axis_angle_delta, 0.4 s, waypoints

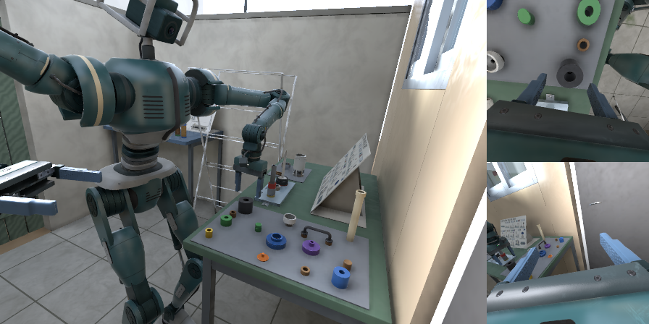R 320 -362 264, 82 57 -4, 57 -82 0, 110. L 327 172 80, 0 -2 -100, -100 -5 0, 74. Base. Camera 759 -516 458, -53 79 -31, 82 57 7

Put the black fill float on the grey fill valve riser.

right position: 0.0 0.0 0.0
left position: -0.4 -0.2 -3.7
base: 0.0 0.0 0.0
